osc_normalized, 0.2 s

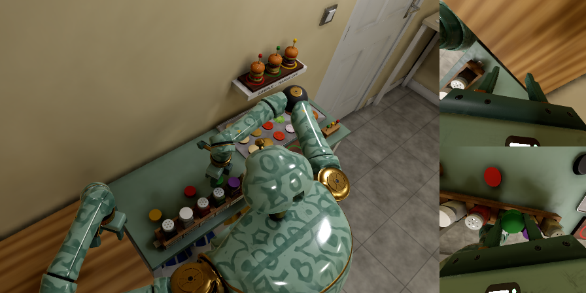R 374 -88 128, 1 -1 -100, 42 -91 1, 45. L 397 315 156, 0 0 -100, 80 60 0, 56. Base. Camera -86 384 1144, 44 -44 -78, -62 -78 9

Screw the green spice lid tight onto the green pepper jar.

[-0.067, 0.121, -0.001, 0.004, 0.006, 0.301, 0.33, -0.002, 0.004, 0.004, -0.006, 0.004, 0.006, -0.01, 0.000, 0.000, 0.000]
